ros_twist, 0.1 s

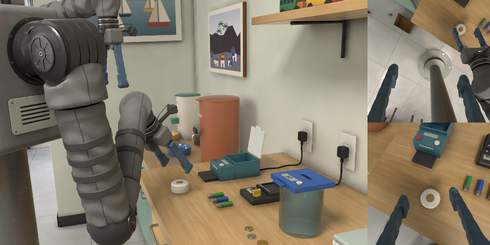R 474 -173 96, 58 -10 -81, -17 -98 0, 86. L 416 11 352, 0 0 -100, -35 -94 0, 124. Camera -421 -788 457, 82 53 -21, 54 -84 -4

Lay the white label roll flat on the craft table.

right_twist: {linear: {x: -0.027, y: 0.003, z: 0.082}, angular: {x: -0.03, y: 0.03, z: 0.00}}
right_gripper: {position: 0.118}
left_twist: {linear: {x: 0.000, y: 0.000, z: 0.000}, angular: {x: 0.00, y: 0.00, z: 0.00}}
left_gripper: {position: 0.124}
